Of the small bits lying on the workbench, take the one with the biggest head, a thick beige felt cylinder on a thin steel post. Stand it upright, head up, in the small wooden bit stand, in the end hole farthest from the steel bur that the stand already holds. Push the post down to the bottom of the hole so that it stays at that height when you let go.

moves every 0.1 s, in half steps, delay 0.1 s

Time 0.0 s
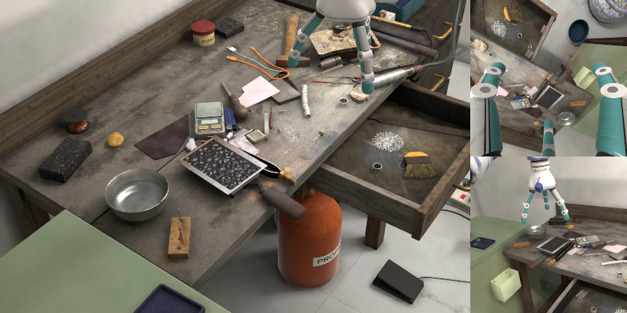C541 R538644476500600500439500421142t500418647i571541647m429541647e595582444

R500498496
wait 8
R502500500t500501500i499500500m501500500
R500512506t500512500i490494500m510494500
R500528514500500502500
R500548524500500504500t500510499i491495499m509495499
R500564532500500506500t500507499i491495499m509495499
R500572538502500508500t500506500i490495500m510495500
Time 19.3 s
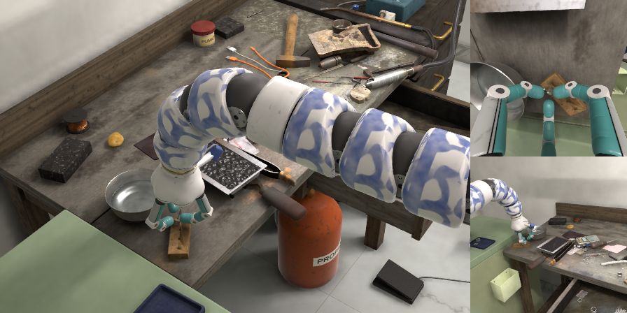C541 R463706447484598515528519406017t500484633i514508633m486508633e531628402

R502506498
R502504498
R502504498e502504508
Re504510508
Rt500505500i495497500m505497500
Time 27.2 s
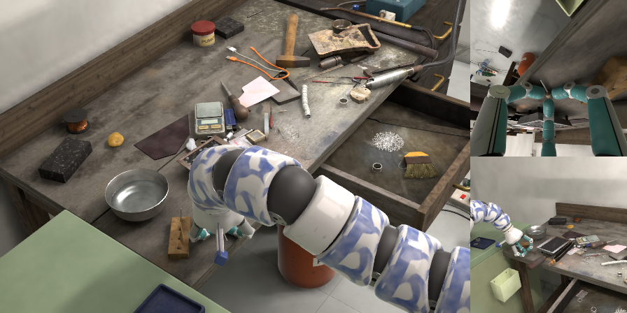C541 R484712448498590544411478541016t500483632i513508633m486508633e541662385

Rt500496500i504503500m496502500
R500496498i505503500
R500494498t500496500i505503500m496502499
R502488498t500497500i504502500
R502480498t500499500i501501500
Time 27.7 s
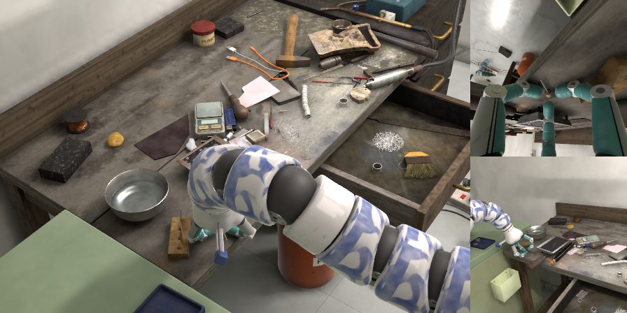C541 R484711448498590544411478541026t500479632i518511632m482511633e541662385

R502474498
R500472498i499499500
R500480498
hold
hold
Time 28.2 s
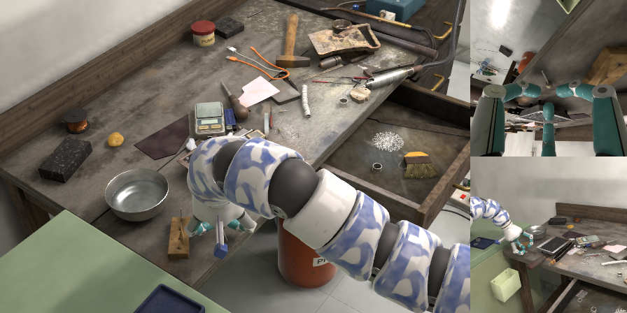C541 R484707448498590544411478541027t500478632i519511632m481511632e541660385

hold
hold
hold
R498498498
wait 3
R500496498498488498500
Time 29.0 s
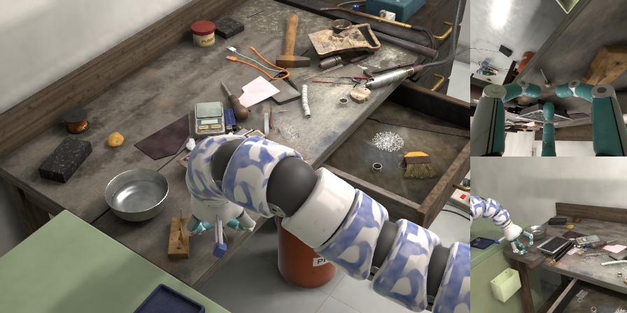C541 R483707448498590544411478541027t500478632i518510632m481511632e540659385

R502496498498472496500
R502494498496450494500
R502496498494434492500
R502494498494422490500
R500490498494416488500
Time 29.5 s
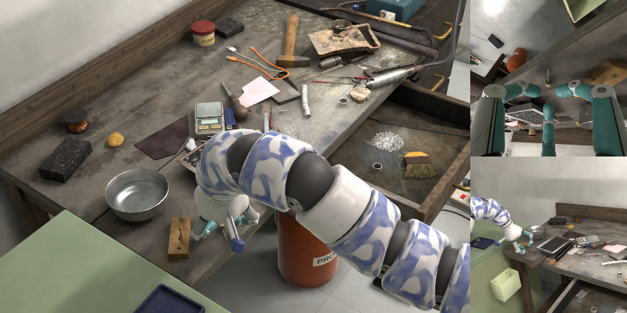C541 R483706447488591539402483508027t500478632i518510632m481511632e546663389

R502492498494414488500
R502490498492412488500
R502490498492412488500
R502492498492412486500
R500492498492412486500
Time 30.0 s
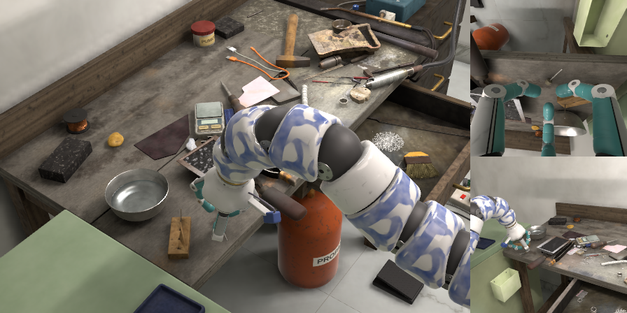C541 R483705447477595523415491448027t500479632i518510632m481511632e553662400

R498492496492412488500
R498490498492412488500
R500494498492412488500
R500498498492412488500
R500496498494412488500
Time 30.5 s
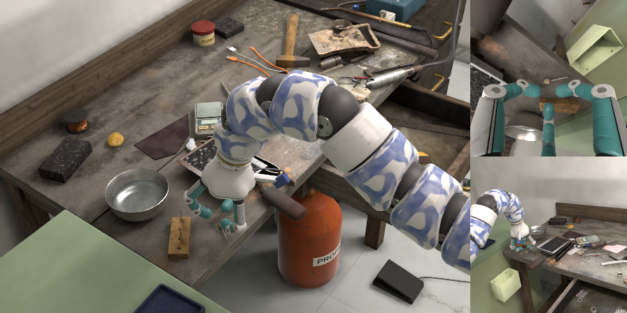C541 R483705446478598502463494407027t500479632i518510632m481511632e552653411

R500500498494416488500
R500506500494420490500
R502510502494430490500
R504516500496440492500
R502512500498456494500
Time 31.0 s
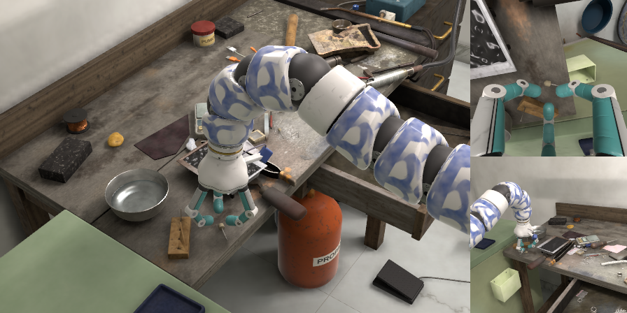C541 R483707446489599488518490402027t500479632i518510632m481511632e545639418

R502512500498468496500
R502504500500482498500e492464520
R504502498
hold
hold
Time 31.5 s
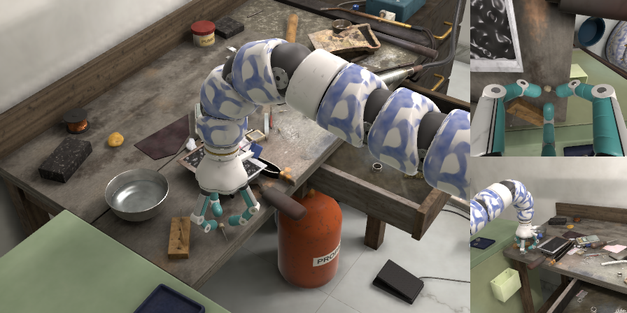C541 R483709446493599486532489406027t500479632i518510632m481511632e544633420

hold
R500498498
hold
R500500498
R502504496
R502510496
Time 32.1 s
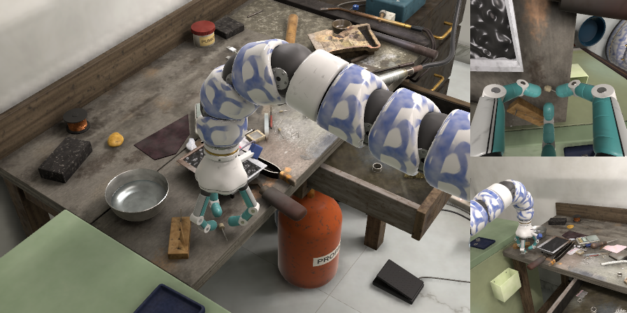C541 R484709447493599486531489406027t500479632i518510632m481511632e544633421

R502512496
R500512498
R500512498
R502510498
R502510496500498498500
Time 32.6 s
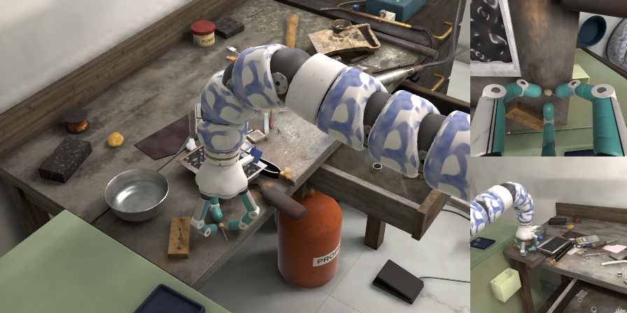C541 R483712447493599486531489406027t500479632i518510632m481511632e544634421

R502508496
R502508496
R500498498
Rt500499502
hold
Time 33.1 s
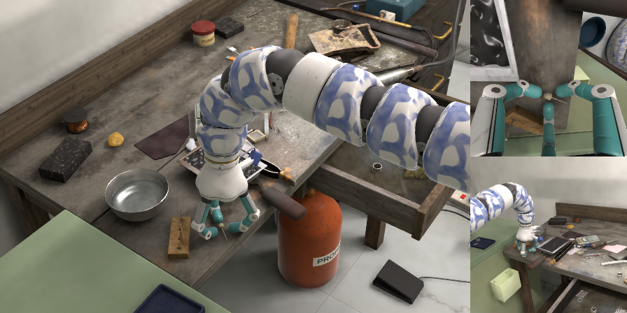C541 R484713447494599486532489406026t500480631i518510632m481511632e543631421

hold
Rt500498502
hold
Rt500499501
R502502496t500504499i494497497m506496497
R502504496t500508496i488493493m512493493
Rt500512493i483490488m517490488
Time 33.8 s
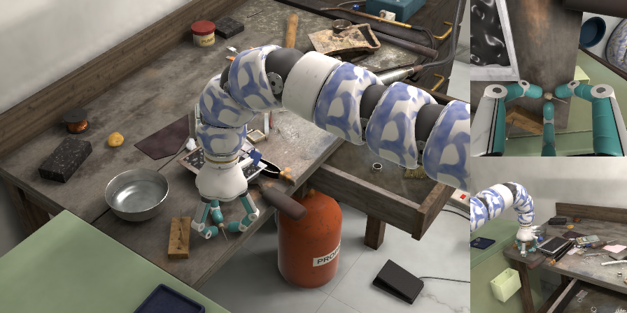C541 R484713447494599486532489406016t500484630i513508630m486508630e543632421

Rt500512493i484491488m516491488
Rt500510495i486493491m513493491
R500496498t500511494i486493490m514493491
R500492498
R500486496i485492488m514492489
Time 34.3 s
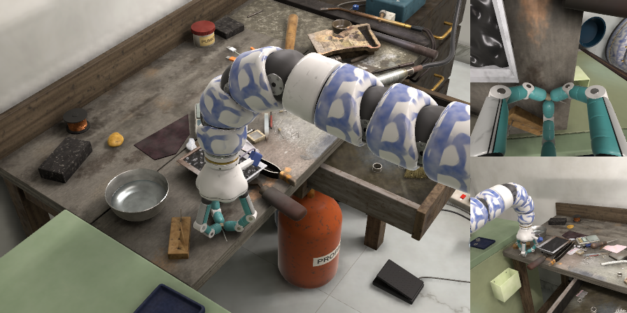C541 R484713447494599486532488406009t500487630i510506629m489506629e543631421

R502478496
R502470496
R504458496
R508448494
R512440490
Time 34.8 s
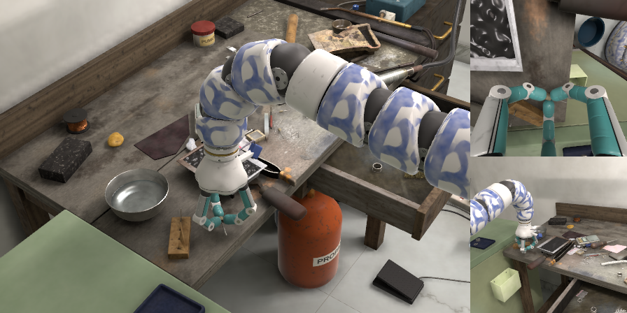C541 R484706446494599486532489406009t500487630i510506629m489506629e545633420

R514442490
R508460492
R504478494
hold
hold
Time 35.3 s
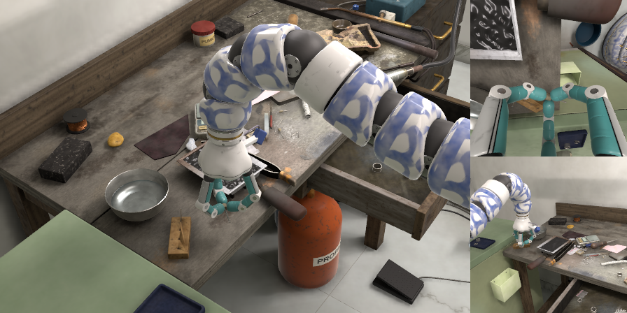C541 R486699445494599486532489406009t500487630i510506629m489506629e546633420

hold
R498496496506498504500
R494496492514496508500
R490494488524492514500
R488494484530490516500
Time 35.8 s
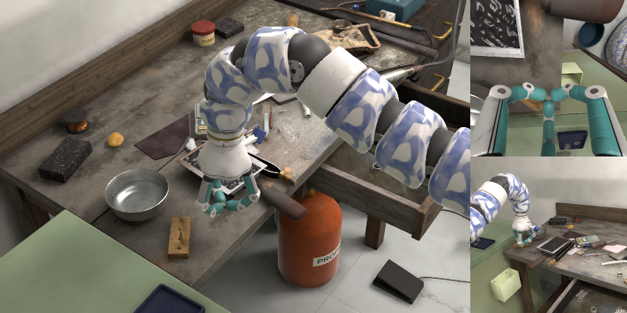C541 R485698445490599492534496406009t500487630i510506629m489506629e547639416

R486494484534490520500
R484492484534490520500
R484492486536488522500
R486494484538488522500
R486494484538488522500e513572406
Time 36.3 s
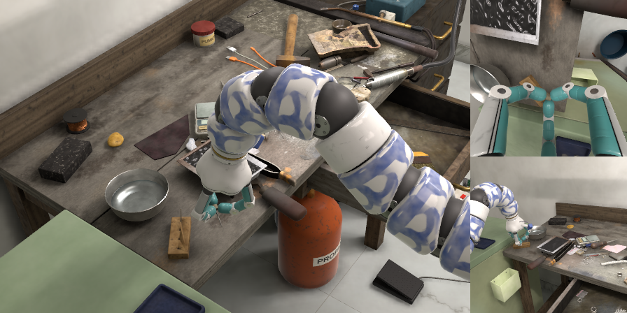C541 R481697443474596515540524412009t500487630i510506629m489506629e550655401

R486494482538488520500i484493487
R484494484538488522500
R484492484540488524500
R486496484540488522500
R484492488540488522500
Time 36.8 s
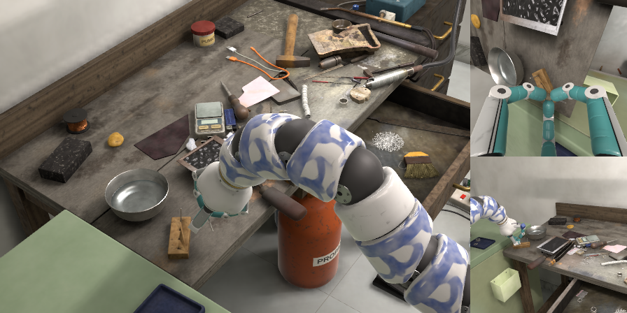C541 R477695441458583536541553426009t500487630i510506629m489506629e554670384

R486496484540488522500
R484492486540488522500
R484494484540488522500
R484496484538488522500
R484496486538488524500e554574481
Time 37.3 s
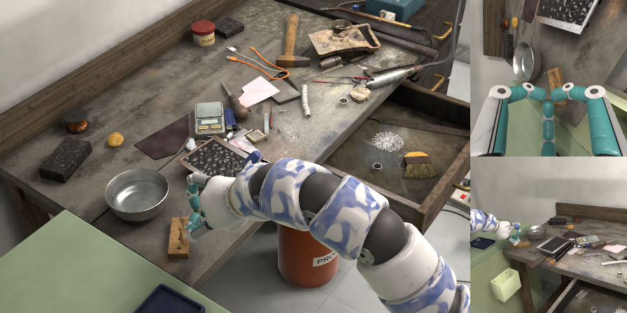C541 R473693438443563552537576447009t500487630i510506629m489506629e562684374

R486498486538488524500e560574495
R486496486540488524500m515493489e564570507
R484494486540488524500e562562511
R484494486540488524500e562556515
R482496486538486524500e554554511
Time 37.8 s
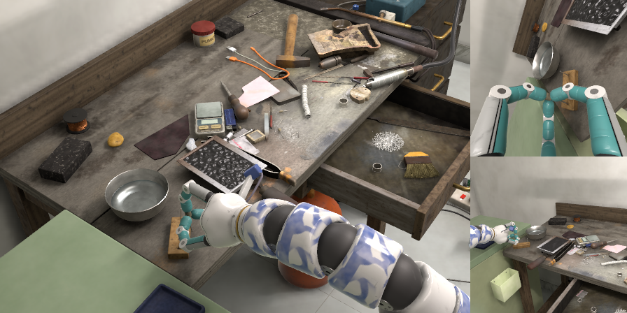C541 R469692436430538560526593473009t500487630i510506629m489506629e574697374

R480506484536488522500e542552500
R478524484530488518500e528552490
R480536482522492512500e516544484
R482540484
R490532488
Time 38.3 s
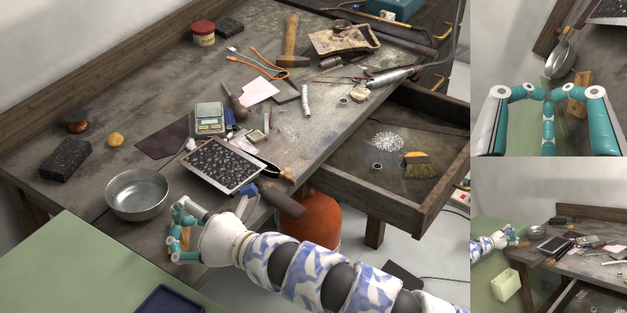C541 R465695434423518561517598493009t500487630i510506629m489506629e579706373

R494518494
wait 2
Rm516493488
hold
R502500498
R504504496
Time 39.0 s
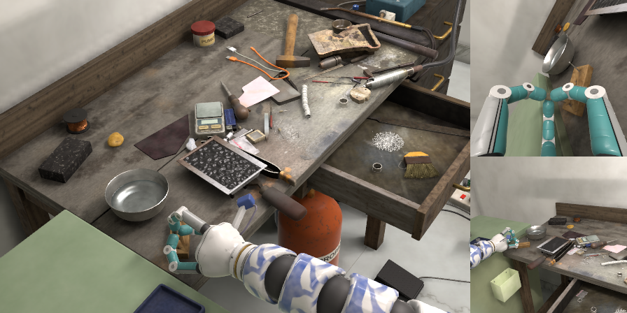C541 R464698433422517560516598493009t500487630i510506629m489506629e579708372

R504506496
hold
R502500498
hold
hold
R500500498
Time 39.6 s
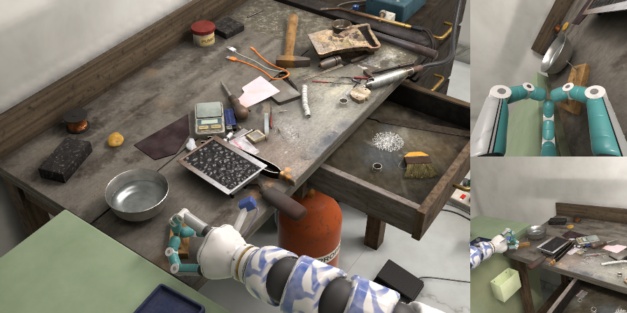C541 R464699433422517560516598493009t500487630i510506629m489506629e580708372

R500502498
R500504496
R500504496
R500504496
hold
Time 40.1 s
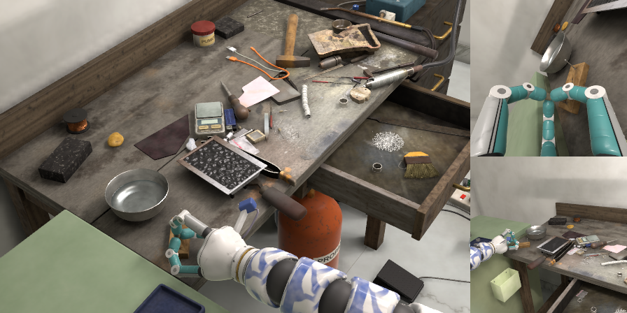C541 R464700433422517560516598493009t500487630i510506629m489506629e580709371

R500502498
R500504498
R500506498m516494487
R502508498
R502508498
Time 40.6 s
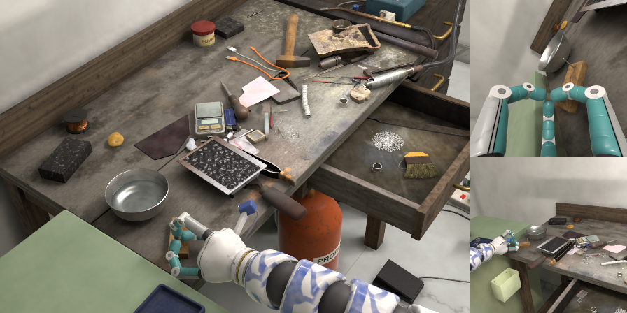C541 R464702433422517560516598493009t500487630i510506629m489506629e580709371

R500508498
R500508498
R500508498
R500508496
hold
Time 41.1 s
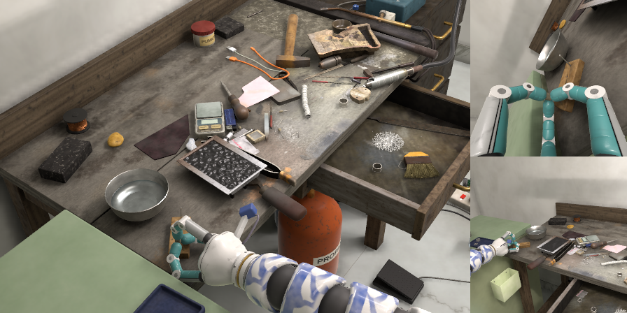C541 R465703433422517561516599493009t500487630i510506629m489506629e581710371

R500498498
hold
hold
hold
hold
hold
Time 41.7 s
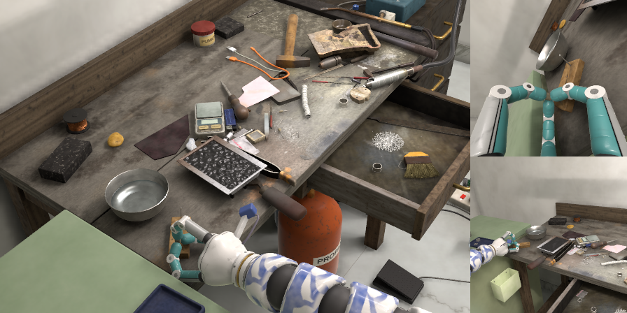C541 R464703433422517560516598493009t500487630i510506629m489506629e580710371

Rt500506496i490496492m511496493
Rt500501499i498499499m502499499
R502496496t500499500i501500500m499500500
R508494492
R514486486
R520470482
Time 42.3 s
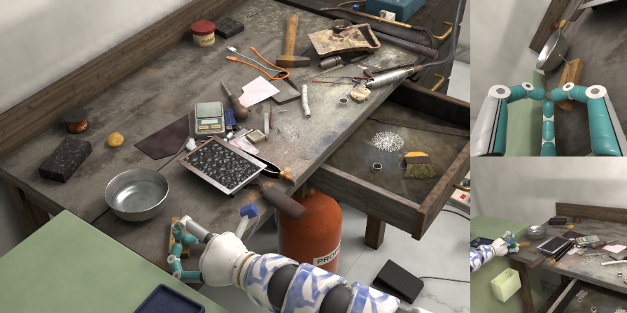C541 R466703432422517560516598493010t500486630i511506629m488506629e582710371

R524450478t500497501i503502501m498502501
R534428474t500496501i504503502m497502502
R542418468t500491502i509505503m492505503
R550414461m492504502e526482494
R546432460t500494501i506503501e524486490
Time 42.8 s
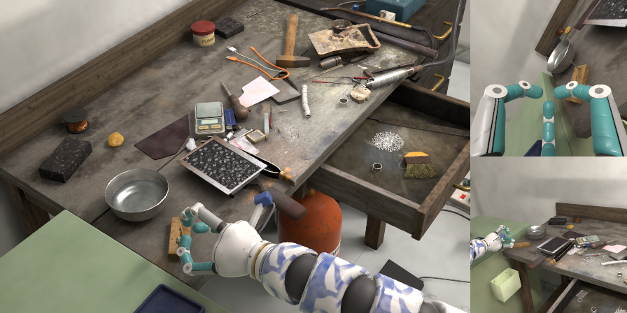C541 R473689426422517560516598493026t500478632i518510632m482510632e586707371

R530456474
R514478488m499501500
hold
hold
R500498498
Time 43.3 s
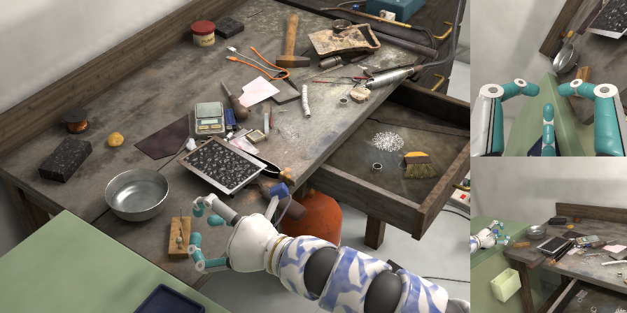C541 R477683423422517560516598493032t500476632i521512632m479512632e588706371

hold
hold
hold
hold
hold
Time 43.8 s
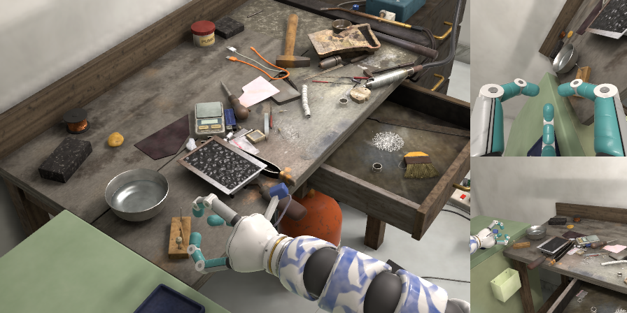C541 R477684423422517560516598493032t500476632i521512632m479512632e588706370

hold
hold
hold
hold
hold
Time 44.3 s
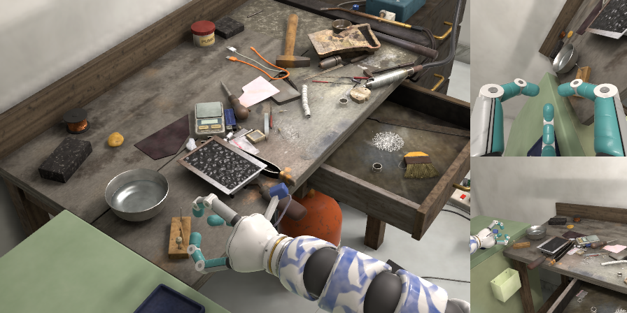C541 R477683423422517560516598493032t500476632i521512632m479512632e588706370

done
